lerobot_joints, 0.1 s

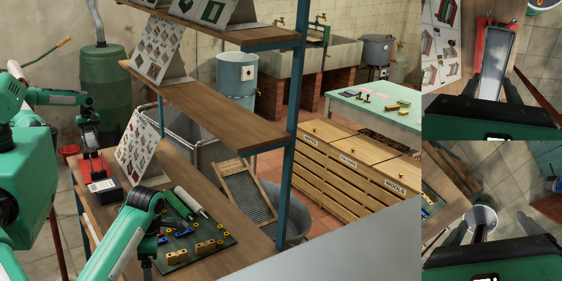R joints 71 52 -52 116 -91 115 -121, 505 -278 1186, 0 0 -100, 0 -100 0, 110. L joints 75 130 -95 91 99 -74 -109, 95 816 1058, -1 0 -100, -93 -37 1, 53. Torso joints 751. Base. Camera 621 -1097 1957, 5 90 -44, 100 -5 0
{"right_j1.pos": 70.5, "right_j2.pos": 52.5, "right_j3.pos": -51.9, "right_j4.pos": 116.0, "right_j5.pos": -91.1, "right_j6.pos": 115.2, "right_j7.pos": -120.6, "right_grip.pos": 100, "left_j1.pos": 75.2, "left_j2.pos": 129.8, "left_j3.pos": -95.4, "left_j4.pos": 91.3, "left_j5.pos": 99.3, "left_j6.pos": -73.7, "left_j7.pos": -108.6, "left_grip.pos": 48, "t1.pos": 751.5, "forward.pos": 0.0, "left.pos": 0.0, "turn_left.pos": 0.0}

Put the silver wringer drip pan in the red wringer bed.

{"right_j1.pos": 70.6, "right_j2.pos": 52.4, "right_j3.pos": -51.9, "right_j4.pos": 116.0, "right_j5.pos": -91.1, "right_j6.pos": 115.2, "right_j7.pos": -120.6, "right_grip.pos": 100, "left_j1.pos": 76.2, "left_j2.pos": 129.3, "left_j3.pos": -98.0, "left_j4.pos": 91.0, "left_j5.pos": 99.1, "left_j6.pos": -71.5, "left_j7.pos": -108.2, "left_grip.pos": 39, "t1.pos": 751.4, "forward.pos": 0.0, "left.pos": 0.0, "turn_left.pos": 0.0}
